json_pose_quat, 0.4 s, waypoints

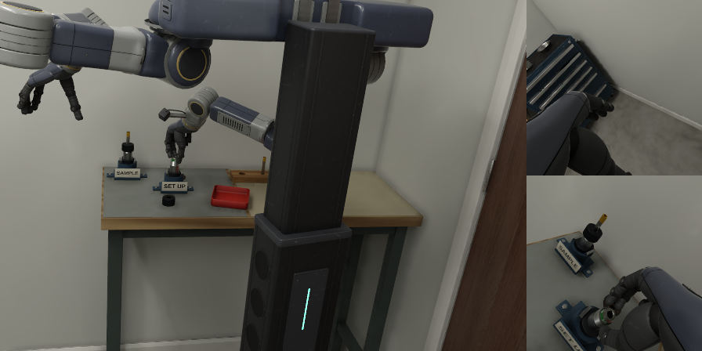R 556 36 109, 5 -1 -100, 99 12 5, 29, tips 16 25 124, 24 68 125, 6 70 125, -10 40 63, -22 40 56. L 361 400 314, 11 -9 -99, -65 -76 0, 96, tips 15 12 123, 21 -106 124, 4 -106 125, -13 -107 122, -28 -104 102. Base. Camera -956 568 704, 81 -45 -37, -44 -89 11
{"right": {"position": [0.556, 0.036, 0.109], "rotation": [0.024, 0.663, 0.748, 0.014], "gripper": 0.029, "thumb": [0.016, 0.025, 0.124], "index": [0.024, 0.068, 0.125], "middle": [0.006, 0.070, 0.125], "ring": [-0.010, 0.040, 0.063], "little": [-0.022, 0.040, 0.056]}, "left": {"position": [0.361, 0.400, 0.314], "rotation": [0.025, 0.935, -0.347, 0.068], "gripper": 0.096, "thumb": [0.015, 0.012, 0.123], "index": [0.021, -0.106, 0.124], "middle": [0.004, -0.106, 0.125], "ring": [-0.013, -0.107, 0.122], "little": [-0.028, -0.104, 0.102]}, "base": [0.000, 0.000, 0.000]}

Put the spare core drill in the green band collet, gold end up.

{"right": {"position": [0.559, -0.029, 0.130], "rotation": [0.056, 0.661, 0.745, 0.077], "thumb": [0.016, 0.024, 0.124], "ring": [-0.010, 0.040, 0.065], "little": [-0.022, 0.040, 0.058]}, "left": {"position": [0.360, 0.400, 0.314], "rotation": [0.024, 0.935, -0.347, 0.067]}}
